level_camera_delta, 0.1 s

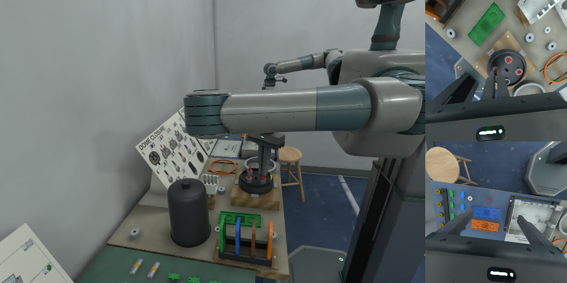R 328 432 1351, 0 100 0, -22 0 -98, 128. L 175 470 741, -1 100 0, -68 -1 73, 6. Base. Camera 601, -2 41 91, 100 4 0

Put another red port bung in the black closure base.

R500500500500500500500 L500502501500500500494 B500500500
